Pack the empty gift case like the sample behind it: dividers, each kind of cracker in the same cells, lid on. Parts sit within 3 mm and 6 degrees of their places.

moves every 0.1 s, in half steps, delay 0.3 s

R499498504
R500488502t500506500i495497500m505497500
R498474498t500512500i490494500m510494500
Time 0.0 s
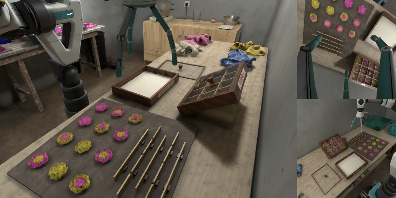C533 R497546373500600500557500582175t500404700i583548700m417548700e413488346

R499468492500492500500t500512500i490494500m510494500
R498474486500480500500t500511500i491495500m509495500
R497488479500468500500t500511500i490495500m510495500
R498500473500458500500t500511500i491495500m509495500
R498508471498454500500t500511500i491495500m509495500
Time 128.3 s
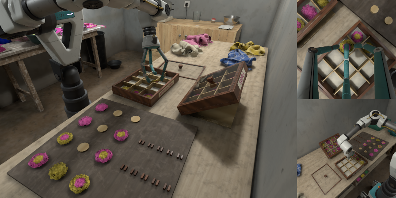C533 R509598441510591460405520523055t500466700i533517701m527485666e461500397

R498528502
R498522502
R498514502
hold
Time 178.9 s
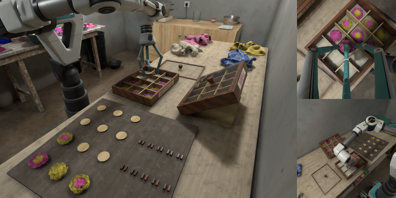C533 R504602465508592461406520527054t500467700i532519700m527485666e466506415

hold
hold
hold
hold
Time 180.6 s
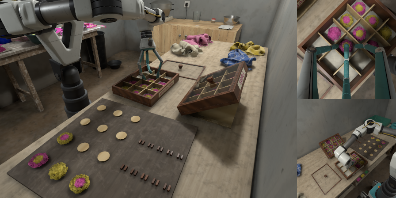C533 R504607465508592461406520526060t500461700i534520700m527485666e467513414

R496468497
R486446486502500500500
R473436468506500503500
R451446438512500504500
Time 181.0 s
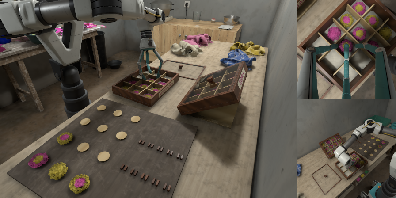C533 R504607465508592461406520526060t500460700i534520700m527485666e467513414

R433466411516500504500
R419482395517498505500
R412490387519498505500
R412492389519498505500
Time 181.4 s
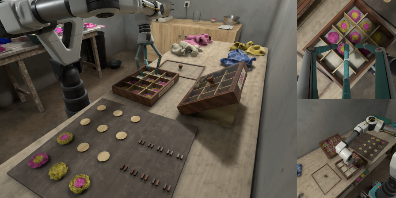C533 R500598461508593464405518527060t500460700i534520700m527485666e465508406

R412492389519500507500
R412492389519500507500
R412494389519500507500
R414494390519498507500
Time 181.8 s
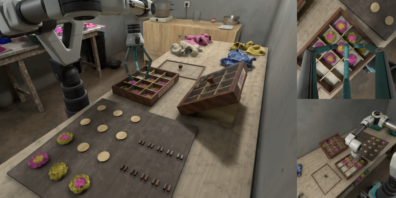C533 R486596442506597476405513527060t500460700i534520700m527485666e452506374

R414494390517498507500
R416494390517498507500
R413494392517498505500e328522391
R413494392519500505500
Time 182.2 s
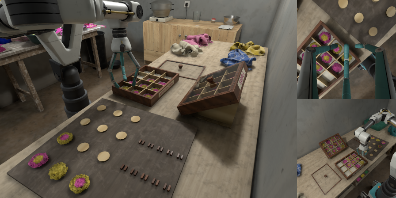C533 R473596426503599485404508528060t500460700i534520700m527485666e438508356

R413494392519500505500
R415494392519500507500
R416494390517498507500
R416494390517498507500
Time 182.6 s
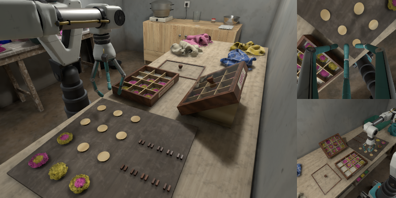C533 R457595406501600498404501527060t500460700i534520700m527485666e403513334

R416494390517498505500
R415494392519498505500
R415496392519498505500
R424506401517498505500
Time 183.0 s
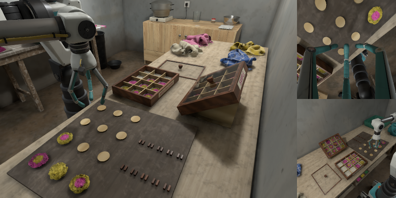C533 R445594390498600507404496526060t500460700i534520700m527485666e379518328

R436518417514498504500
R456532445
R476536472504500503500
R491528491
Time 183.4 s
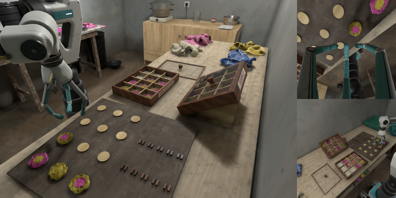C533 R430594372495598519404490525061t500460700i534520700m527485666e347524331

R498516500
hold
hold
hold
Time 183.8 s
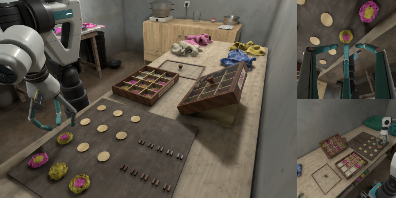C533 R425600366494597522404489524061t500460700i534520700m527485666e343526332

hold
hold
hold
R501496504
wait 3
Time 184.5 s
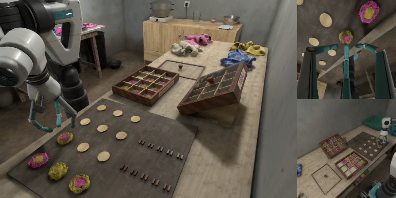C533 R425600366494597522404488524061t500460700i534520700m527485666e343526332

Rt500497500i502501500
hold
Ri502501500
hold
hold
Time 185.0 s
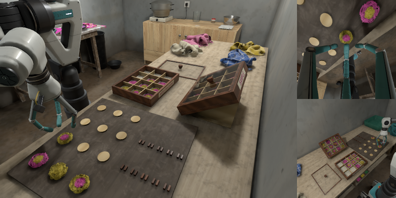C533 R426600366494597522404488524062t500459700i535521699m527485666e343526332

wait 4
R503506494
R506514485e498496500
R510526477
R510530473
R507530481
R504526488
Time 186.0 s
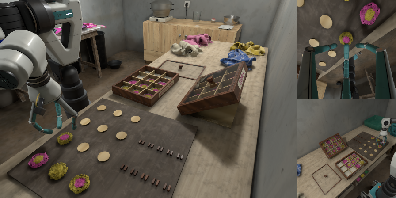C533 R426602364494597522404488524064t500458700i536521699m527485666e344526332

R501518496
R500510500
hold
hold
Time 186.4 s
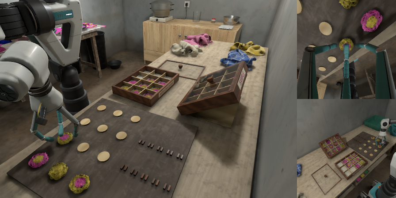C533 R427607361494597522404488524064t500458700i536521699m527485666e345526332

hold
Rt500506500i495497500
hold
Rt500506500i495497500
Rt500504500i496498500
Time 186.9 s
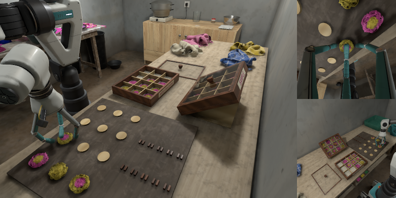C533 R427608361494597522404488524064t500458700i536521699m527485666e345527332

Rt500504500i496498500
Rt500506500i495496500
Rt500507499i495494499
Ri495492499
